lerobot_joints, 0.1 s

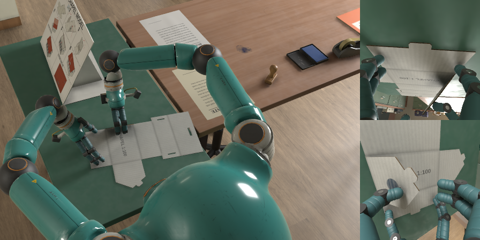R joints 103 53 -81 79 119 -89 -104, 492 -123 920, -35 20 -91, -79 45 41, 52, tips 0 -35 132, 12 34 133, -12 34 133. L joints 105 31 -88 60 -52 71 11, 528 -46 870, -29 -42 -86, 86 -51 -4, 119, tips 0 69 145, 12 -67 147, -12 -67 146. Torso joints 437. Base. Camera -263 407 1993, 45 -49 -75, -70 -71 5
{"right_j1.pos": 103.0, "right_j2.pos": 52.8, "right_j3.pos": -80.7, "right_j4.pos": 79.4, "right_j5.pos": 119.1, "right_j6.pos": -88.6, "right_j7.pos": -103.6, "right_grip.pos": 41, "right_thumb_x.pos": 0.0, "right_thumb_y.pos": -34.7, "right_thumb_z.pos": 131.8, "right_index_x.pos": 11.5, "right_index_y.pos": 34.0, "right_index_z.pos": 133.3, "right_middle_x.pos": -11.5, "right_middle_y.pos": 34.0, "right_middle_z.pos": 133.3, "left_j1.pos": 104.7, "left_j2.pos": 30.9, "left_j3.pos": -87.7, "left_j4.pos": 59.5, "left_j5.pos": -51.7, "left_j6.pos": 71.1, "left_j7.pos": 11.1, "left_grip.pos": 94, "left_thumb_x.pos": 0.0, "left_thumb_y.pos": 68.6, "left_thumb_z.pos": 145.4, "left_index_x.pos": 11.5, "left_index_y.pos": -67.2, "left_index_z.pos": 146.6, "left_middle_x.pos": -11.5, "left_middle_y.pos": -67.1, "left_middle_z.pos": 146.3, "t1.pos": 436.9, "forward.pos": 0.0, "left.pos": 0.0, "turn_left.pos": 0.0}

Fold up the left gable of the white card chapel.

{"right_j1.pos": 101.4, "right_j2.pos": 53.0, "right_j3.pos": -81.5, "right_j4.pos": 84.2, "right_j5.pos": 115.0, "right_j6.pos": -84.2, "right_j7.pos": -100.3, "right_grip.pos": 41, "right_thumb_x.pos": 0.0, "right_thumb_y.pos": -35.3, "right_thumb_z.pos": 131.5, "right_index_x.pos": 11.5, "right_index_y.pos": 34.1, "right_index_z.pos": 133.2, "right_middle_x.pos": -11.5, "right_middle_y.pos": 34.1, "right_middle_z.pos": 133.2, "left_j1.pos": 104.2, "left_j2.pos": 30.6, "left_j3.pos": -87.9, "left_j4.pos": 59.4, "left_j5.pos": -52.0, "left_j6.pos": 70.7, "left_j7.pos": 11.1, "left_grip.pos": 94, "left_thumb_x.pos": 0.0, "left_thumb_y.pos": 68.5, "left_thumb_z.pos": 145.9, "left_index_x.pos": 11.5, "left_index_y.pos": -65.4, "left_index_z.pos": 147.3, "left_middle_x.pos": -11.5, "left_middle_y.pos": -67.1, "left_middle_z.pos": 146.3, "t1.pos": 436.4, "forward.pos": 0.1, "left.pos": -0.1, "turn_left.pos": 0.0}
